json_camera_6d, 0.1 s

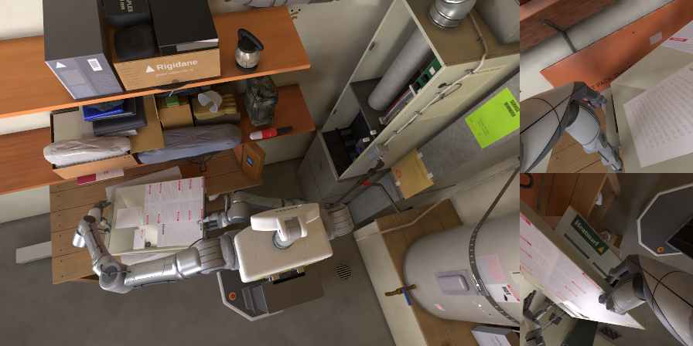R -285 238 1447, -98 22 0, 6 29 95, 0, tips 18 46 133, 25 61 133, 7 59 136, -11 63 130. L -778 218 1560, 6 20 98, 24 95 -21, 104, tips 9 10 133, 25 -112 135, 6 -113 135, -11 -113 131. Camera 2460, 9 -37 -92
{"right": {"position": [-0.285, 0.238, 1.447], "rotation": [-0.207, -0.931, 0.300, 0.060, 0.294, 0.954], "gripper": 0.000, "thumb": [0.018, 0.046, 0.133], "index": [0.025, 0.061, 0.133], "middle": [0.007, 0.059, 0.136], "ring": [-0.011, 0.063, 0.130]}, "left": {"position": [-0.778, 0.218, 1.560], "rotation": [0.969, -0.248, -0.014, 0.240, 0.948, -0.210], "gripper": 0.104, "thumb": [0.009, 0.010, 0.133], "index": [0.025, -0.112, 0.135], "middle": [0.006, -0.113, 0.135], "ring": [-0.011, -0.113, 0.131]}}

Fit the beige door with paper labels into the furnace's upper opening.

{"right": {"position": [-0.302, 0.219, 1.398], "rotation": [-0.211, -0.924, 0.320, 0.115, 0.301, 0.947], "gripper": 0.000, "thumb": [0.022, 0.085, 0.108], "index": [0.022, 0.045, 0.126], "middle": [0.005, 0.038, 0.124], "ring": [-0.011, 0.060, 0.129]}, "left": {"position": [-0.778, 0.219, 1.563], "rotation": [0.970, -0.242, -0.016, 0.234, 0.952, -0.199], "gripper": 0.104, "thumb": [0.009, 0.009, 0.133], "index": [0.025, -0.112, 0.135], "middle": [0.006, -0.113, 0.135], "ring": [-0.011, -0.113, 0.131]}}
